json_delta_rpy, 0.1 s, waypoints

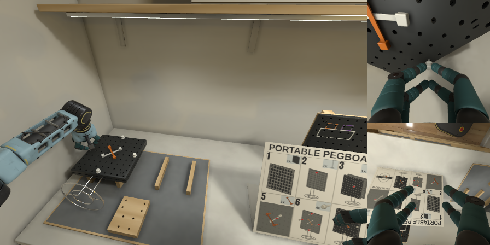R 382 -212 1155, 32 11 -94, -32 95 0, 55, tips 19 -36 131, 19 35 131, -19 36 131, -19 -36 131. L 520 623 986, 23 38 -90, -86 51 0, 7, tips 19 12 130, 19 -11 130, -19 -6 128, -19 6 128. Base. Head 21 34. Camera 135 33 1486, 77 30 -57, 36 -93 0

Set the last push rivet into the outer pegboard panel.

{"right": {"position": {"x": 0.3, "y": -0.1, "z": -0.2}, "rotation": {"roll": 0.1, "pitch": 0.0, "yaw": 0.0}, "grip": 0.50, "thumb": {"thumb_x": 0.0, "thumb_y": -0.2, "thumb_z": 0.0}, "index": {"index_x": 0.0, "index_y": 0.3, "index_z": 0.0}, "middle": {"middle_x": 0.0, "middle_y": -0.1, "middle_z": 0.0}, "ring": {"ring_x": 0.0, "ring_y": 0.3, "ring_z": 0.1}}, "left": {"position": {"x": 0.3, "y": 0.4, "z": -5.4}, "grip": 0.00, "thumb": {"thumb_x": -0.1, "thumb_y": -9.9, "thumb_z": -4.3}, "index": {"index_x": 0.0, "index_y": 17.0, "index_z": -7.7}, "middle": {"middle_x": 0.0, "middle_y": 11.0, "middle_z": -5.4}, "ring": {"ring_x": 0.0, "ring_y": -10.1, "ring_z": -4.8}}, "base": {"forward": -0.1, "left": -0.3, "turn_left": 0.0}, "head": {"pan": -0.9, "tilt": 0.3}}
